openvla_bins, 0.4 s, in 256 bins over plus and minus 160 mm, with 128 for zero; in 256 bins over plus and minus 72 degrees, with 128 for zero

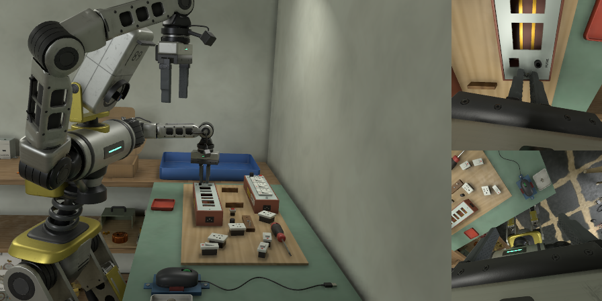R -119 -130 1022, -5 98 22, -22 20 -95, 110. L -88 122 1789, -4 98 21, -99 -7 10, 13. Base. Camera 1390, 5 -98 -22

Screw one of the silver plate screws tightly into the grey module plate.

128 128 128 128 128 128 255 128 128 128 132 39 108 31 128 128 128
